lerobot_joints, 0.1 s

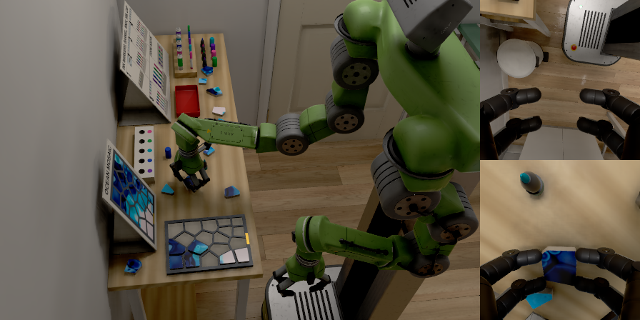R joints 8 -3 42 59 139 120 1, 507 -259 25, 0 0 -100, -64 76 0, 34, tips 18 -26 130, 18 24 130, -18 23 130, -18 -24 131. L joints -2 -50 36 131 111 158 119, 235 192 126, 0 0 -100, -99 -11 0, 40, tips 19 28 131, 18 -28 130, -18 -28 131, -18 28 130. Torso joints 767. Base. Camera 501 768 1302, -10 -65 -75, -99 10 4
{"right_j1.pos": 8.0, "right_j2.pos": -3.4, "right_j3.pos": 41.5, "right_j4.pos": 58.9, "right_j5.pos": 139.2, "right_j6.pos": 119.5, "right_j7.pos": 1.2, "right_grip.pos": 27, "right_thumb_x.pos": 18.2, "right_thumb_y.pos": -26.0, "right_thumb_z.pos": 130.5, "right_index_x.pos": 18.4, "right_index_y.pos": 23.8, "right_index_z.pos": 130.3, "right_middle_x.pos": -18.4, "right_middle_y.pos": 23.3, "right_middle_z.pos": 130.3, "right_ring_x.pos": -18.4, "right_ring_y.pos": -24.0, "right_ring_z.pos": 130.5, "left_j1.pos": -1.9, "left_j2.pos": -50.0, "left_j3.pos": 35.9, "left_j4.pos": 130.7, "left_j5.pos": 110.8, "left_j6.pos": 158.4, "left_j7.pos": 119.2, "left_grip.pos": 32, "left_thumb_x.pos": 18.6, "left_thumb_y.pos": 28.1, "left_thumb_z.pos": 130.9, "left_index_x.pos": 18.4, "left_index_y.pos": -27.9, "left_index_z.pos": 130.3, "left_middle_x.pos": -18.4, "left_middle_y.pos": -28.2, "left_middle_z.pos": 130.5, "left_ring_x.pos": -18.4, "left_ring_y.pos": 27.8, "left_ring_z.pos": 130.3, "t1.pos": 767.3, "forward.pos": 0.0, "left.pos": 0.0, "turn_left.pos": 0.0}

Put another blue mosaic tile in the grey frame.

{"right_j1.pos": 3.8, "right_j2.pos": -3.5, "right_j3.pos": 42.4, "right_j4.pos": 61.2, "right_j5.pos": 136.3, "right_j6.pos": 124.5, "right_j7.pos": 16.0, "right_grip.pos": 15, "right_thumb_x.pos": 18.2, "right_thumb_y.pos": -22.2, "right_thumb_z.pos": 129.1, "right_index_x.pos": 18.4, "right_index_y.pos": 17.8, "right_index_z.pos": 128.1, "right_middle_x.pos": -18.4, "right_middle_y.pos": 17.2, "right_middle_z.pos": 128.2, "right_ring_x.pos": -18.4, "right_ring_y.pos": -17.0, "right_ring_z.pos": 127.5, "left_j1.pos": -1.8, "left_j2.pos": -50.0, "left_j3.pos": 35.8, "left_j4.pos": 130.7, "left_j5.pos": 110.8, "left_j6.pos": 158.4, "left_j7.pos": 119.2, "left_grip.pos": 32, "left_thumb_x.pos": 18.5, "left_thumb_y.pos": 28.1, "left_thumb_z.pos": 130.9, "left_index_x.pos": 18.4, "left_index_y.pos": -27.9, "left_index_z.pos": 130.2, "left_middle_x.pos": -18.4, "left_middle_y.pos": -28.1, "left_middle_z.pos": 130.4, "left_ring_x.pos": -18.4, "left_ring_y.pos": 28.0, "left_ring_z.pos": 130.2, "t1.pos": 767.3, "forward.pos": 0.1, "left.pos": -0.1, "turn_left.pos": 0.0}
